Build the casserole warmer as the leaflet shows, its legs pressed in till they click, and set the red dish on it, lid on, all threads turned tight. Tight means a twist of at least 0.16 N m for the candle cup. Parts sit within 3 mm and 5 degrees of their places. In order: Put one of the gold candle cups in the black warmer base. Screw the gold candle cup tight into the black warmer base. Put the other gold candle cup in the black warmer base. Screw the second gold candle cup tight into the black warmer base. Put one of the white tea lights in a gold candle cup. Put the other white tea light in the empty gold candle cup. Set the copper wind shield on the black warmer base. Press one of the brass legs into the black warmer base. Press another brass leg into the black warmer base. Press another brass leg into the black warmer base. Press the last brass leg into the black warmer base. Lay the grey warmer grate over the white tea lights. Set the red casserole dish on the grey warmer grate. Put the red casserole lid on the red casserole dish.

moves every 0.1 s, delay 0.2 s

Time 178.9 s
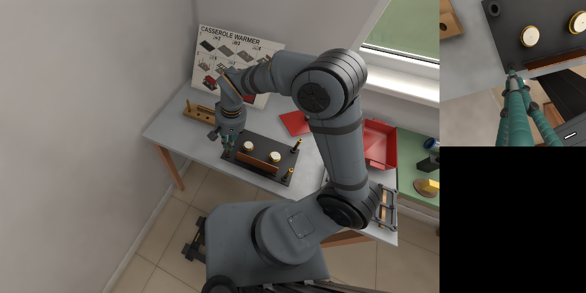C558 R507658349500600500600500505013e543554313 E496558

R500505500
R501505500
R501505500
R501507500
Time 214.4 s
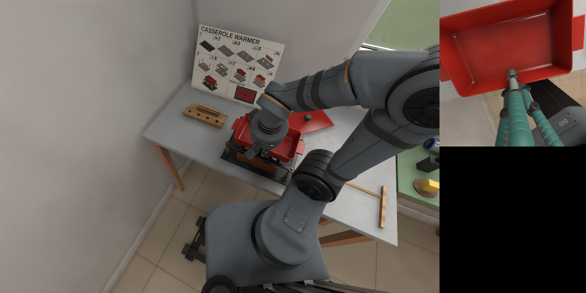C558 R535648337508598516599491508023e565539294 E496558

hold
hold
R500493499
R499485498
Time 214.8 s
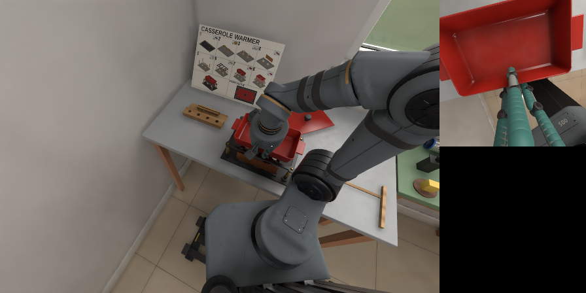C558 R535648337508598517599491507026e565539294 E496558

R499476496
R498471496500500500524
R501474499499500500500
R507480505
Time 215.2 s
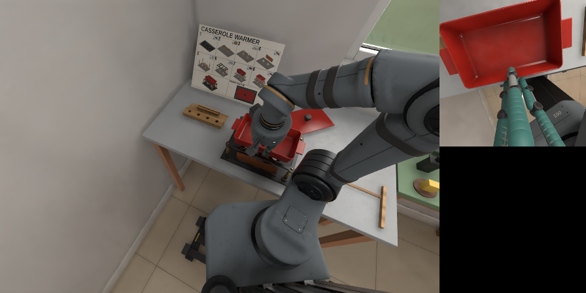C558 R535639336507598517599491507026e569539291 E496558

R519487517498501500500
R529493527497501501500e494495499
R536497533498500501500
R541499535498500501500
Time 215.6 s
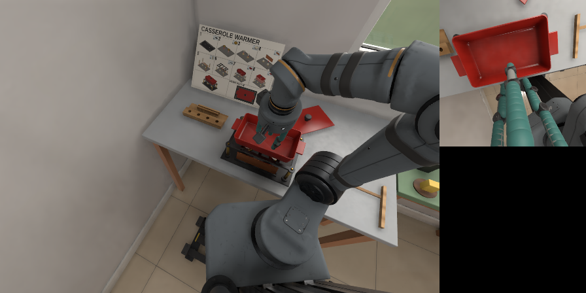C558 R542631342507599514599492507050e572539287 E496558

R540500538499500501500
R540501538499500500500
R541500537499500500500
R540500537499500501500
